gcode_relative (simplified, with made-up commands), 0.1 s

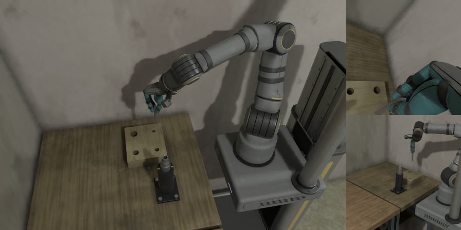R 400 -53 1077, 0 0 -100, 69 -72 0, 3, tips 12 30 105, 19 45 106, 3 46 105. Camera 448 609 1724, -11 -69 -71, -99 17 -1

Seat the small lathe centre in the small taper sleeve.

G91 G1 X0.3 Y18.5 Z4.0 A0.0 B-0.5 C-3.0 S0.0
